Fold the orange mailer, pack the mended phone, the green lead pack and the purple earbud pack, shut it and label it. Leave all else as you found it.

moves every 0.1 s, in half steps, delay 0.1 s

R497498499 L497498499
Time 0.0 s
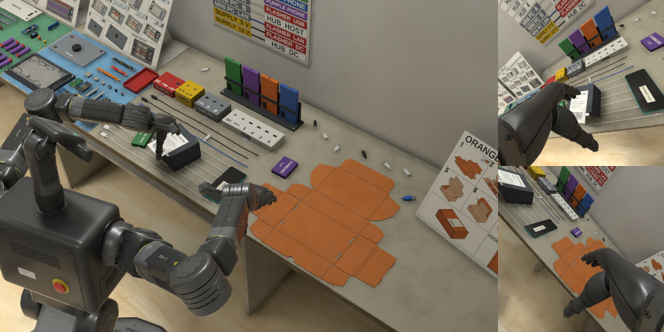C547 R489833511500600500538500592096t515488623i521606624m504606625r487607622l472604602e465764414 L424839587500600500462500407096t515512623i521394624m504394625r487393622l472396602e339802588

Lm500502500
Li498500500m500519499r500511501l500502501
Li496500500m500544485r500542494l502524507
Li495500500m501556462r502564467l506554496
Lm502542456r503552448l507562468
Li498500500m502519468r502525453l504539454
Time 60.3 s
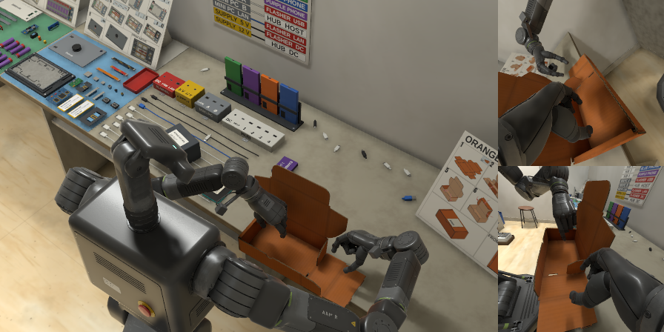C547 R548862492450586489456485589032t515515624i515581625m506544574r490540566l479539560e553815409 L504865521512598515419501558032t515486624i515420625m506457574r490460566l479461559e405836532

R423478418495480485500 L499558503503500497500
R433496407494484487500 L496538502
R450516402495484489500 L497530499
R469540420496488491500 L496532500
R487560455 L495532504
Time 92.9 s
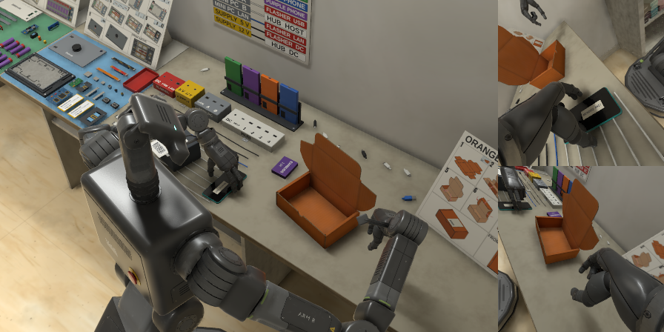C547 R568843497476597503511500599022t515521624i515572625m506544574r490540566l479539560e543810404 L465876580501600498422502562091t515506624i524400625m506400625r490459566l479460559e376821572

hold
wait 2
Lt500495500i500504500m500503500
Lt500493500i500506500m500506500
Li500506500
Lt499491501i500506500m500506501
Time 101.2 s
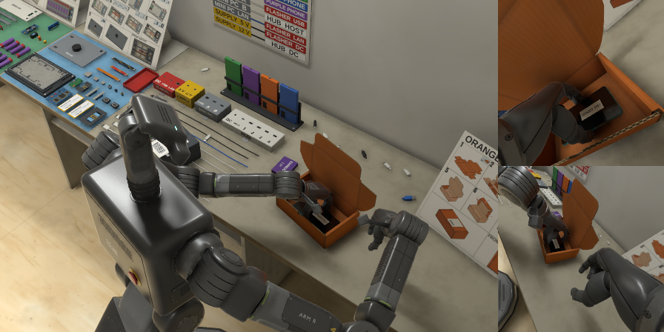C547 R568843496475597503511500599022t515521624i515572625m506544574r490540566l479539560e543810404 L537876547501600501422502438066t514495624i524413626m506414626r490457556l478458551e439838545

Lt500502500i500499500m500499500
Lt500502500i500498500m500498500
Lt500503500i500497500m500498500
Lt500507500i500494500m500492500r500501502l500501501
Lt501508500m500491500r500502506l501503503
Li500497499m500491499r500501505l501502505
Lt501504500m500493499l500501503
Lt500499500m500497499r500501505l500500505
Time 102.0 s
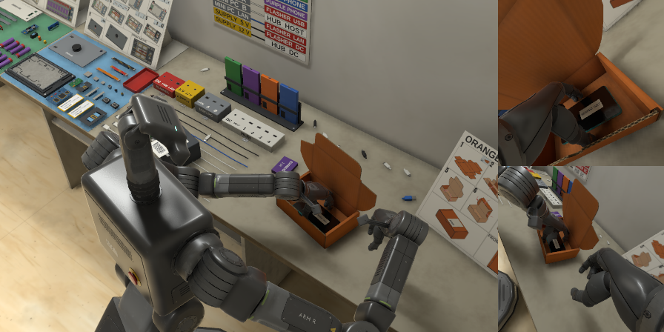C547 R568843496475597503511500599022t515521624i515572625m506544574r490540566l479539560e543810404 L537876546502600501422502438083t515503624i524406626m506406626r490459561l479461554e439838545

Lt500496501m500502500r500501504
L497486503t500491501i500502501m500505500r500500501l501500501
L499464503t500489501i500503501m500506500r500500497l501499497
L499440503t500501499i500499500m500499500r500500501l500500501
L498428501t500505499l500500502
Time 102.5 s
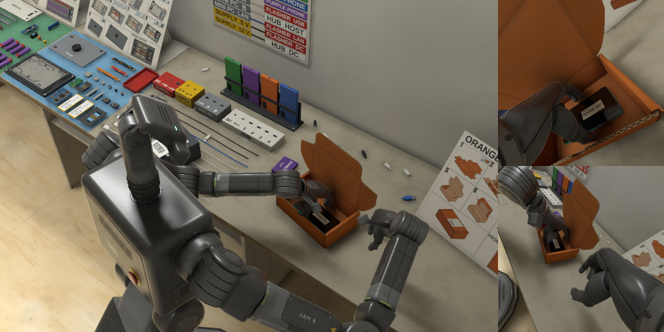C547 R568843496475597503511500599022t515521624i515572625m506544574r490540566l479539560e543810404 L537874547501600501422502438073t515496625i524407626m506408625r490459564l479461557e439838545

L498422501r500500502l500501502
L498420501m500497500r500500501l500500501
L488422507
L465424520m500499500e495484533
L438442538500504500500m500501500e461486556
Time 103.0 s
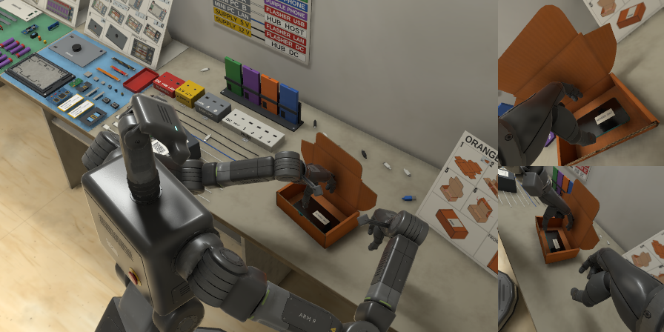C547 R568843496475597503511500599022t515521624i515572625m506544574r490540566l479539560e543810404 L536856547502600501422502438081t515501624i524405625m506404625r490460566l478461559e443834548

L415470555500512500500e427494567
L403494567500518500500e400500566
L400504570499520503500
L404502575499522503500
L415502581498522501500
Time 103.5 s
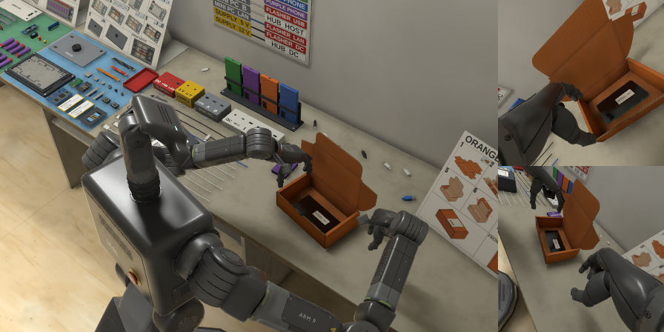C547 R568843497475597503511500599022t515521624i515572625m506544574r490540566l479539560e543811404 L517849561502600502416502446081t515501624i524405625m506405625r490460566l478461559e424833563

L424502590500522500500
L429502597500520500500
L428502595500520500500
L422502591498520501500
L415502581500522500500
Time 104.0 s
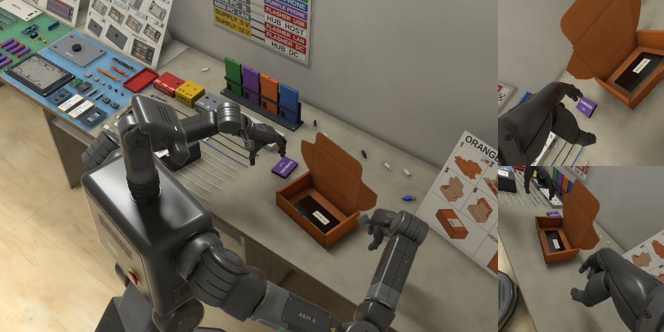C547 R568843497475597503511500599022t515521624i515572625m506544574r490540566l479539560e543811404 L498850583501600501407502463081t515501624i524405625m506405625r490460566l478461559e400826573

L407502576500522500500
L402502570500520500500
L400500566500520500500
L398500562501520502500
L395502559501520502500
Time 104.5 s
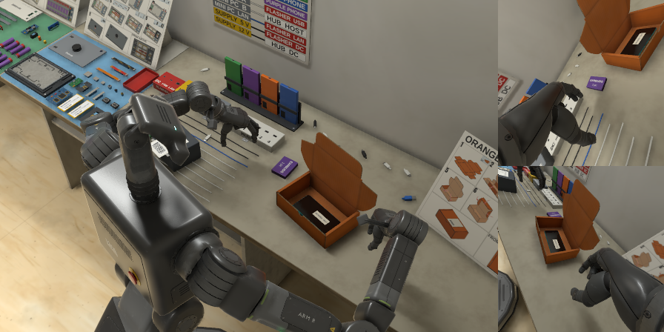C547 R568843497475597503511500599022t515521624i515572625m506544574r490540566l479539560e543811404 L476850602502600501402502480081t515501624i524405625m506405625r490460566l478461559e377814577

L395502555498520501500
L395502555498520501500
L394502553500520500500
L392502548501520502500
L391502541501520502500
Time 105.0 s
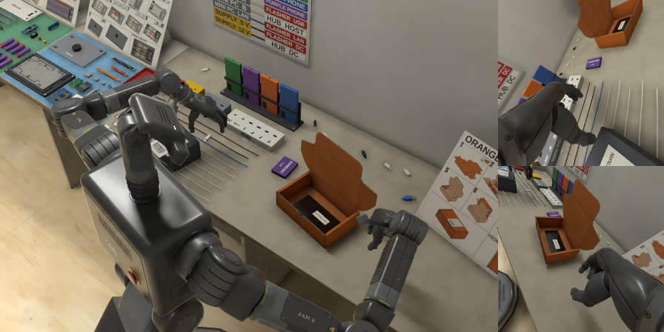C547 R568842497476597503511500599022t515521624i515572625m506544574r490540566l479539560e543811404 L449851617501600500400501497081t515501624i524405625m506405625r490460566l478461559e361799576

L391500541499520503500
L391502541498518501500
L391500539500518500500
L389502536501518502500
L389502536499520503500
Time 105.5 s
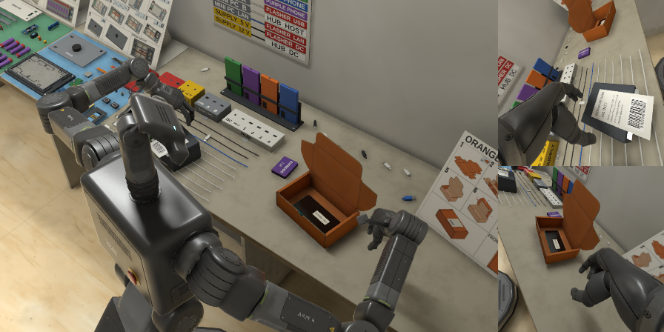C547 R568842497476597503511500599022t515521624i515572625m506544574r490540566l479539560e543811404 L422852628501600500401501513081t515501624i524405625m506405625r490460566l478461559e353793573

L387502537499520503500
L389502536499520503500
L413502525499514503500
L453500512
hold
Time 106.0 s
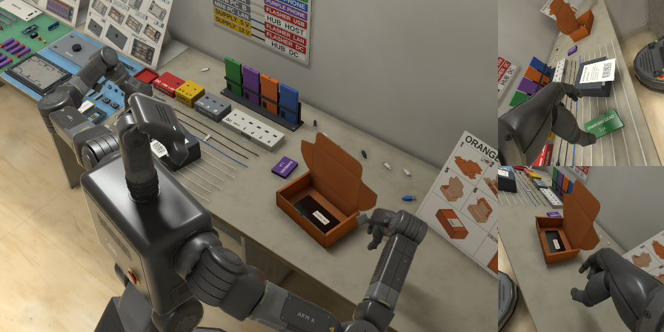C547 R567842497476597503511500599022t515521624i515572625m506544574r490540566l479539560e543811404 L395853637502600500404501528081t515501624i524405625m506405625r490460566l478461559e355793574

L501498497
hold
L501498497501500502500
hold
hold
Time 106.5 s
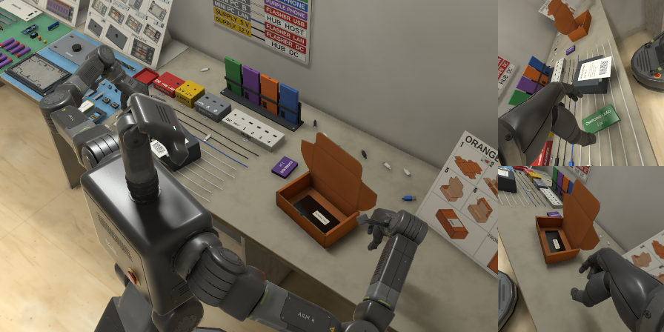C547 R568842497476597503511500599022t515521624i515572625m506544574r490540566l479539560e543811404 L394853637500600500404500529081t515501624i524405625m506405625r490460566l478461559e356793574

L500540500499502498500t500498500i500503500m500503500
L503584501498506496500t500495500i500505500m500505500
L504610500i500505500
L505598502i500501500m500501500
L502572499t500491500i500505500m500505499r500500498l501500499
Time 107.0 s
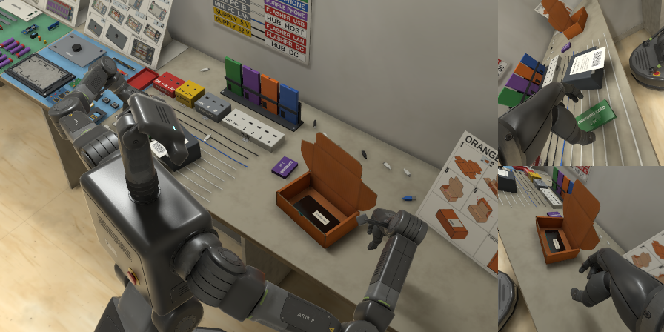C547 R567842497476597503511500599022t515521624i515572625m506544574r490540566l479539560e543811404 L394866637502600499405502531073t515497624i524410625m506409625r490460566l478461559e363802576

L501546497t500498500i500502500m500501500r500499500l501500500
L501518497t500501500i500501500r500500501
L499504498i500498500r500500501
hold
Lt500504500
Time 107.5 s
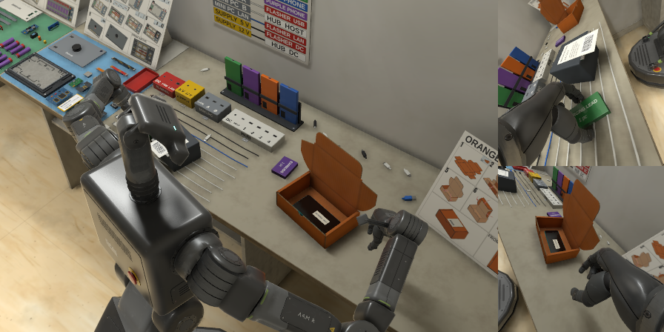C547 R568842496476597503511500599022t515521624i515572625m506544574r490540566l479539560e543810404 L394877638502600499405502532067t515493625i524412625m506411625r490460566l479461559e369807577

hold
Lt500496500i500505500m500505500
Lt500496500
Li500505500m500505500
Lt500496500i500505500m500505500
Lt500496500i500505500m500505500
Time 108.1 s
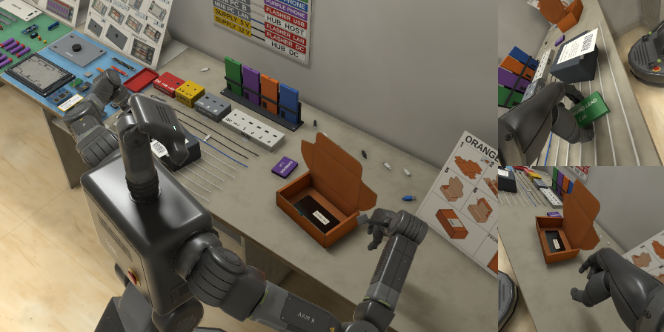C547 R568842497476597503511500599022t515521624i515572625m506544574r490540566l479539560e543811404 L394877638501600499405501532062t515493625i524415625m506415625r490460566l479461559e369807577

Lt500496500i500505500m500505500
Lt500495500i500505500m500505500
Li500505500m500505500
Li500505500m500505500
Lt500495500i500505500m500505500
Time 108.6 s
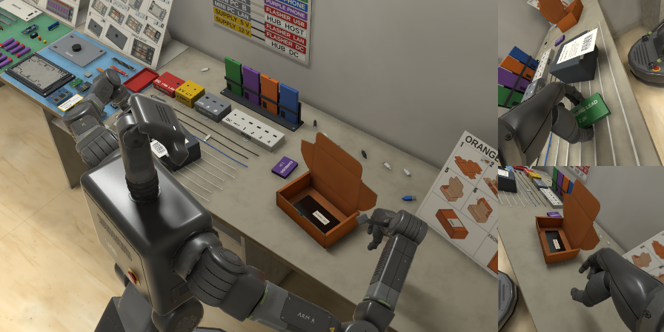C547 R567842497476597503511500599022t515521624i515572625m506544574r490540566l479539560e543811404 L394877638501600500405501532054t515491624i524423625m506423625r490460566l479461559e369807577

Lt500494500i500505500m500505500
Li500505500m500505500
Lt500499500i500505500m500505500
Lt500494500i500502500m500502499
Lt501485499i499505499m500505498r500500498l500500498
Lt501476497i499508498m500508497r500500497
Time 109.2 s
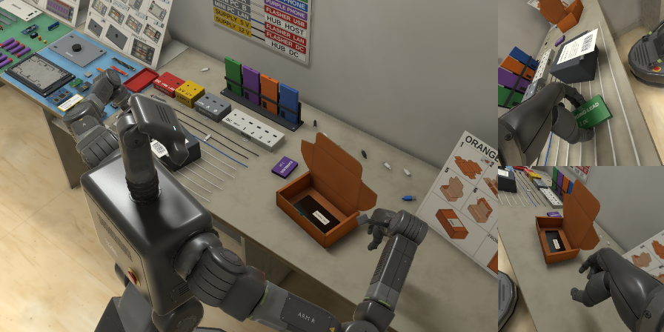C547 R568842497476597503511500599022t515521624i515572625m506544574r490540566l479539560e543811404 L394877638501600499405501532047t515491624i524429626m506429625r490460566l479461559e369807577

Lt502474496i499509497m500509497l501500497
Lt502474496i499511497m500511497r500500497
Lr500500497l501499497
L503502497m499511497
Lr500500497l500500498
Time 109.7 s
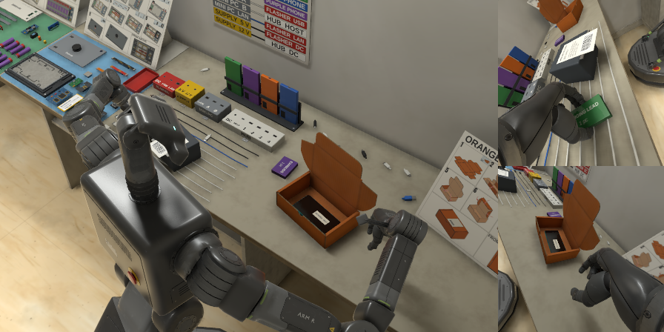C547 R568842497476597503511500599022t515521624i515572625m506544574r490540566l479539560e543811404 L394877638501600500405501532044t515489624i524430625m507430625r490460561l479460555e369807577

Ll500500498
L503494497r500499497l500500498
L503482497
L502458499r500499498l500499498
L500432500501498497500
L501416497e456454493
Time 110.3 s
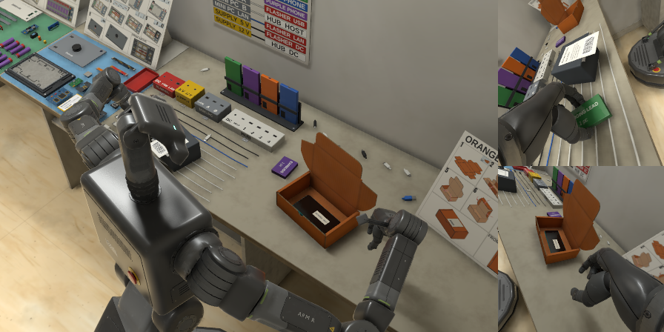C547 R568842497476597502511500599022t515521624i515572625m506544574r490540566l479539560e543811404 L394874638501600499405502532044t515489624i524430625m506430625r490459558l479460552e367806576

L500412496r499499499l500499499e459448496
L501412497500498500500e466448497
L499414498e471450498
L500430500r500499499e480458500
L501462497
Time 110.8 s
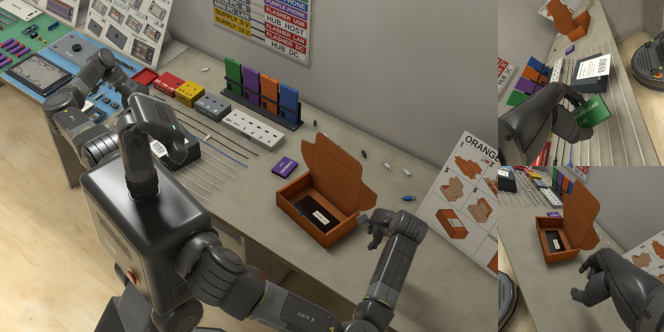C547 R568842497476597503511500599022t515521624i515572625m506544574r490540566l479539560e543810404 L394853638502600500405502530044t515489624i524430625m506430625r490458556l478458551e357794575

hold
hold
hold
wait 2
L502496499
hold
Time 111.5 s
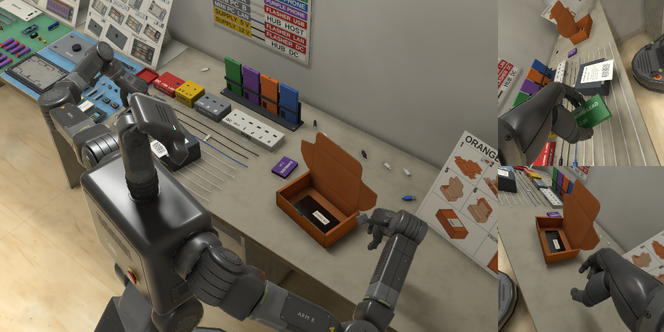C547 R568842497476597503511500599022t515521624i515572625m506544574r490540566l479539560e543810404 L394849638502600500405502530044t515489624i524430625m506430625r490457556l478458551e356791575

hold
hold
L545498482500498500500
L588498468500496500500
L615496458500496500500
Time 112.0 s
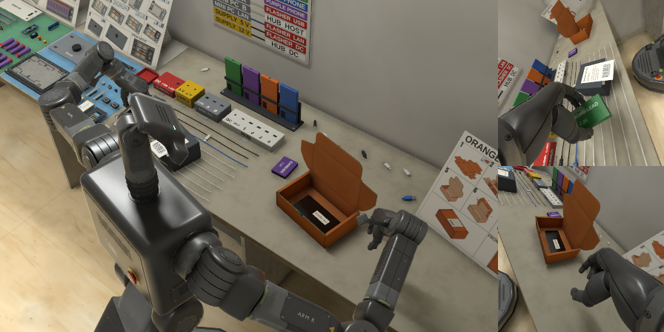C547 R567842497476597503511500599022t515521624i515572625m506544574r490540566l479539560e543810404 L397849637502600500404502529044t515489624i524430625m506430625r490457556l478458551e355791575

L615496458500494500500
L615496458500494500500
L614498456500494500500e517512508
L614496456501492497500e523516512
L613496455501492497500
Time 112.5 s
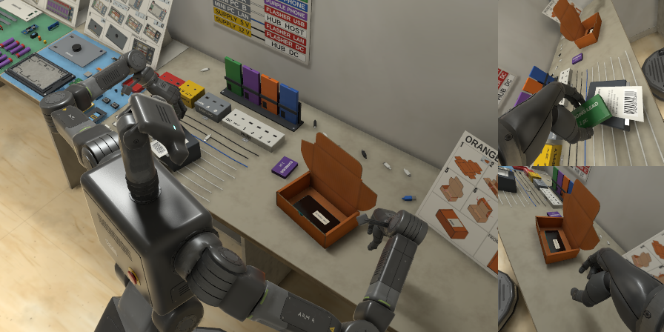C547 R568842497476597502511500599022t515521624i515572625m506544574r490540566l479539560e543810404 L424849627501600499403501525044t515489624i524430625m506430625r490457556l478458551e357794575

L611496453501492497500
L612498453499490498500
L609498450500488500500
L607496444502486499500
L607496440502484499500
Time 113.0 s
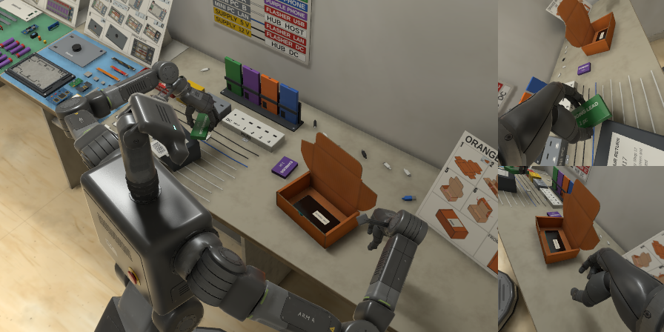C547 R568843497476597502511500599022t515521624i515572625m506544574r490540566l479539560e543810404 L452849615501600499402502517044t515489624i524430625m506430625r490457556l478458551e366802578

L605496441501484497500
L603496437499482498500
L598498435499480498500
L596498431500476500500
L595498428502474499500
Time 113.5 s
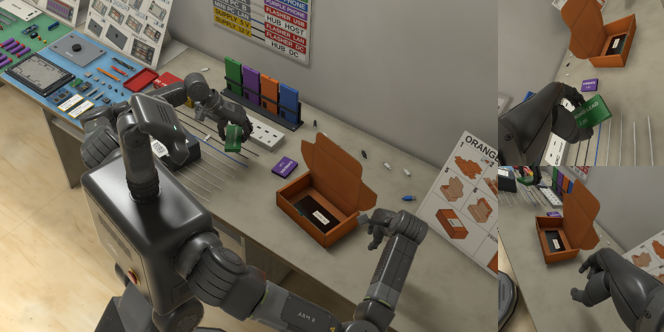C547 R568843497476597502511500599022t515521624i515572625m506544574r490540566l479539560e543810404 L478849600502600500400502503044t515489624i524430625m506430625r490457556l478458551e380812579

L591496423502474499500
L584498417500472500500
L574498411500470500500
L567498403501468497500
L564496402501466497500
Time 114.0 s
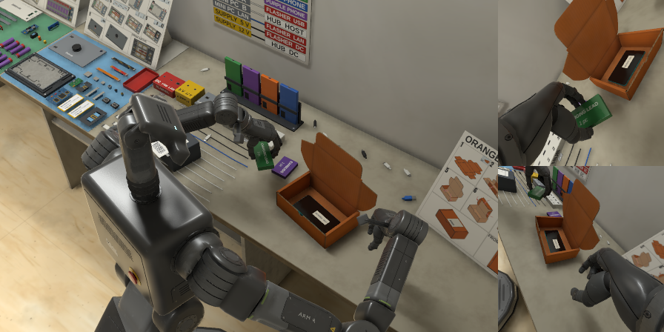C547 R568843497476597502511500599022t515521624i515572625m506544574r490540566l479539560e543810404 L500849581501600500402501479044t515489624i524430625m506430625r490457556l478458551e400823576

L569496404500466500500
L580496414500464500500
L590498426500464500500
L594498430502464499500
L591504434502466499500
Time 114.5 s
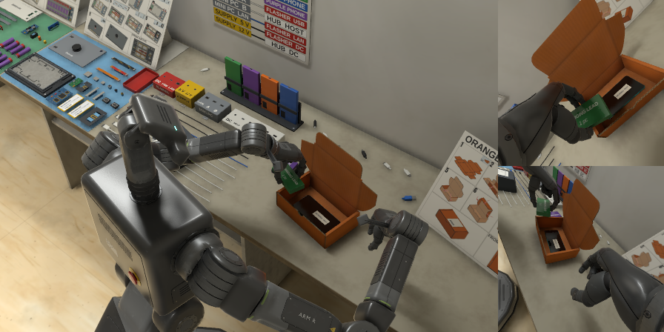C547 R568843496476597503511500599022t515521624i515572625m506544574r490540566l479539560e543810404 L519849558502600501413502451044t515489624i524430625m506430625r490457556l478458551e426831563

L575536447500478500500
L555570465500490500500
L526602484
L507610497
L496590502e480520489
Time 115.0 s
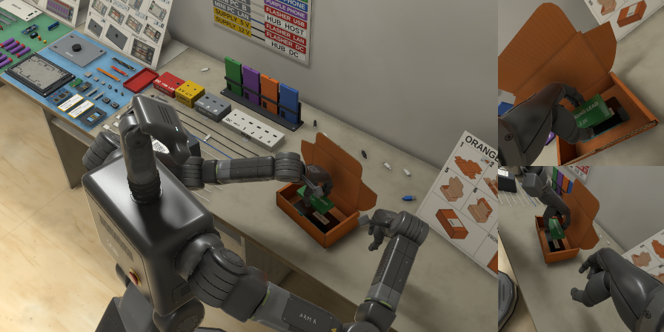C547 R568843496475597503511500599022t515521624i515572625m506544574r490540566l479539560e543810404 L537861546501600502422502437044t515489624i524430625m506430625r490457556l478458551e442834549

L495562502
L496530502
hold
hold
hold
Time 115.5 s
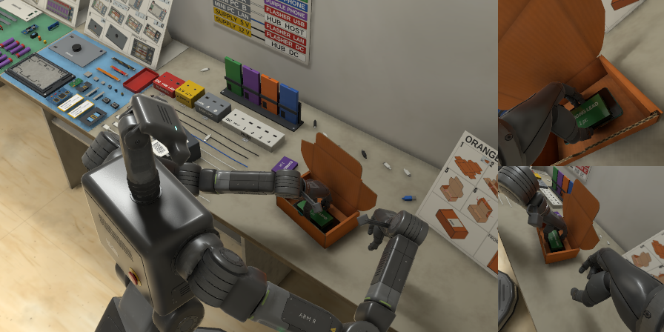C547 R568843496475597503511500599022t515521624i515572625m506544574r490540566l479539560e543810404 L537874546501600502422502437044t515489624i524430625m506430625r490457556l478458551e439837547

Lt500487499i499506499m500506498
Lt500499500i500500501m500501500
Lt500501500i500499500m500499500
Lt500501500i500498500m500498500
Lt500501500i500498500m500498500
Lt500502500i500497500m500497500
Lt500507500i500486500m500486500r500500503l500501503
Lt500511500i500477499m500478499r500501503
Li500474498m500475498r500502507l501502506
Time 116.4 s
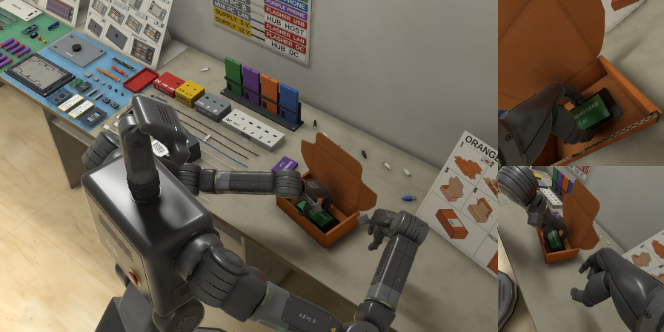C547 R568843496475597503511500599022t515521624i515572625m506544574r490540566l479539560e543810404 L537874546502600502422502437054t515494624i524425625m506424625r490458556l478459551e439837547

Lt500504500i500486499m500482499r500501504l500501503
Lt500498500i500499500m500497500r500500504
Li500506501m500503501r500500503l500500502
Lm500506501r500500502
Lm500504501r500500502
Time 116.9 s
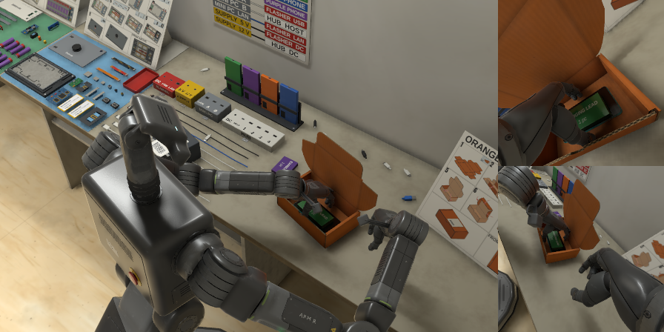C547 R568843496475597503511500599022t515521624i515572625m506544574r490540566l479539560e543810404 L537875547501600502422502437081t515500624i524405625m506403625r490459563l478460556e439837547

Lm500503500r500500502l501500502
L498496501
L498484501r500501501
L498460501
L499442503
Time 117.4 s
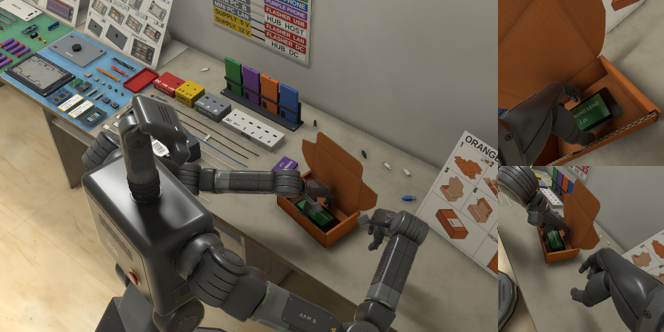C547 R568843496475597503511500599022t515521624i515572625m506544574r490540566l479539560e543810404 L537873547502600502422502437077t515500624i524408625m506408625r490460566l479461559e439837547

L499432503
L498432501
L500430500
L487432506
L465430520e490484531
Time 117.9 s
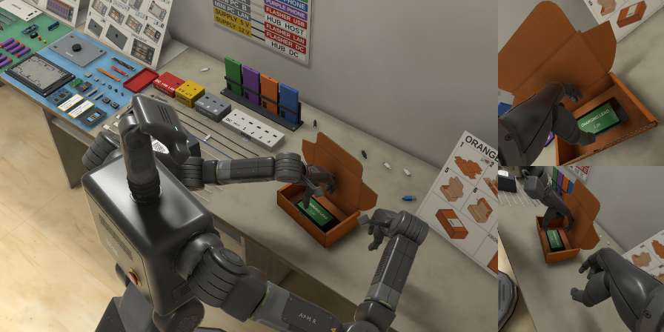C547 R568843496475597503511500599022t515521624i515572625m506544574r490540566l479539560e543810404 L537857547502600502422502437077t515500624i524408625m506408625r490460566l479461559e443833550

L440442542500498500500e467490543
L429466562500494500500e448496545
L425488577498490501500
L423494584498488501500
L425496583498488501500
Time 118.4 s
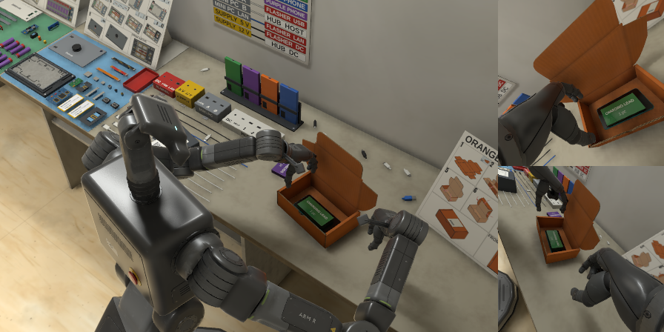C547 R568843497476597503511500599022t515521624i515572625m506544574r490540566l479539560e543810404 L522847560502600501425502434077t515499624i524408625m506408625r490460566l479461559e434831559

L424494581501488502500
L426494581501488502500
L423494582499488503500
L446500581498488501500e449486527
L488512573498488501500e487486519
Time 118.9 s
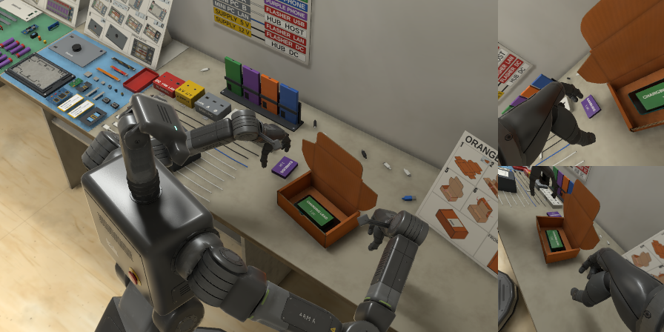C547 R568843496475597503511500599022t515521624i515572625m506544574r490540566l479539560e543810404 L504846581501600501432501426077t515500624i524408625m506408625r490460566l479461559e416831567

R498498501 L533522566500488500500
L566530561500488500500
L564526546500490500500
L536512521
hold
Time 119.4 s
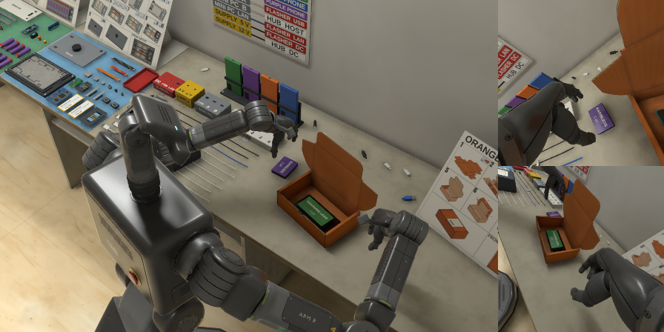C547 R568843497475597503511500599022t515521624i515572625m506544574r490540566l479539560e543811404 L514853596500600499440499420077t515499624i524408625m506408625r490460566l479461559e422828569

L497496499502500499500
hold
L498504501t500502500i500497500m500497500
L502522499502500499500t500508500i500492500m500492500
L504542500t500508500i500491500m500491500
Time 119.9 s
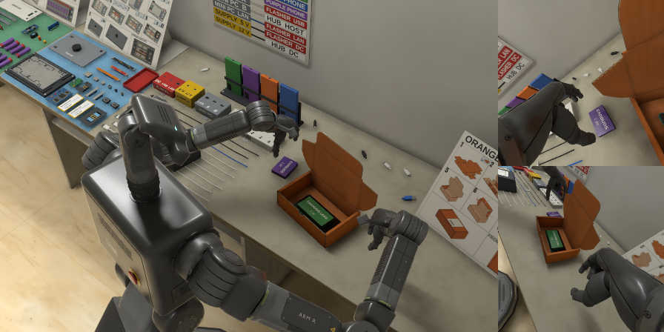C547 R568843497475597503511500599022t515521624i515572625m506544574r490540566l479539560e543811404 L514853596500600500440500420079t514501624i524406625m506406625r490460566l479461559e424827568

L506552499503498497500
L505556502
L503572501
L500584500
L497572499
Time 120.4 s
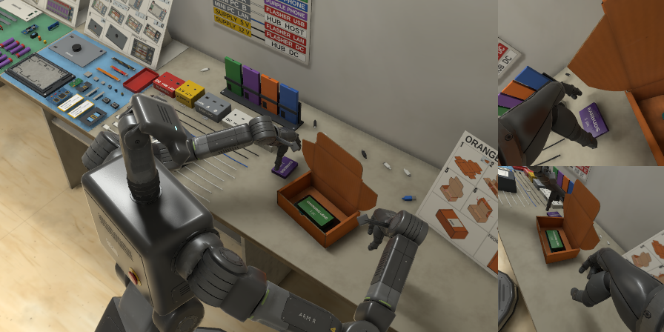C547 R568843497475597503511500599022t515521624i515572625m506544574r490540566l479539560e543811404 L516868596501600501440502420095t514508624i524398625m506398625r490460566l479461559e423831565

L497546499
L498518501
hold
hold
Lt501500500
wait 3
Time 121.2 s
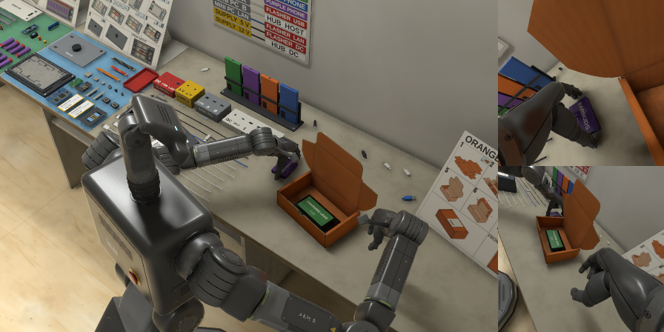C547 R568843497475597503511500599022t515521624i515572625m506544574r490540566l479539560e543811404 L516877596501600502440502420095t515508624i524398625m506398625r490460566l479461559e422834562

L496498502
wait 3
Lt500495500i500506500m500506500
hold
Lt500495500i500505500
Lt500495500i500505500m500506500
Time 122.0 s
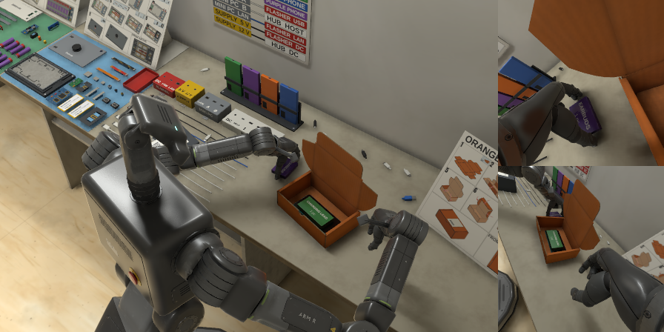C547 R568843497475597503511500599022t515521624i515572625m506544574r490540566l479539560e543811404 L516877596501600502441502420086t515504624i524403625m506403625r490460566l479461559e422834562

Lt499495500i500506500
Lt499495500m500505500
Lt500494500i500505500m500505500
Lt500494500i500505500m500505500
Lt500499500i500506500m500505500
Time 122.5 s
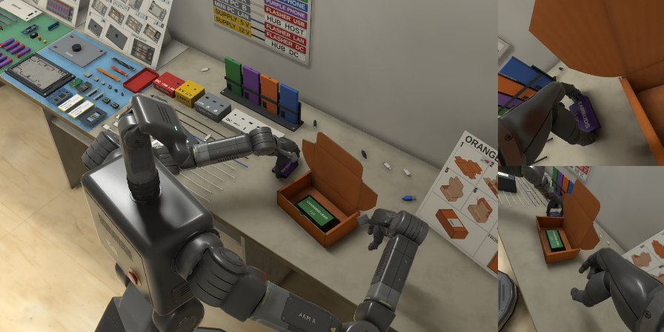C547 R568843497475597503511500599022t515521624i515572625m506544574r490540566l479539560e543811404 L516877596501600502441502420074t515499624i524410625m506410625r490460566l479461559e422834562

Lt500494500i500502500m500502500
Lt500485501i500505501m500505500r500500498l500500498
L497500499t501475499i499508500m500508499r500500497
Lt501475499i499511500m500510499l501500497
Li499512500m500511499r500500497
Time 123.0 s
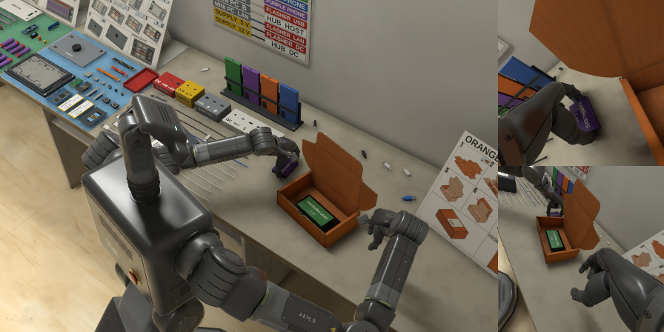C547 R568843497475597503511500599022t515521624i515572625m506544574r490540566l479539560e543811404 L516877596501600502440502420070t515497624i524412626m506412625r490460564l479460558e422834562

Lt502476499r500500497l501499498
Ll500500498
Lr500500497l500500498
hold
L498494501r500499497l500499498
L498480501
L496458502e498488514
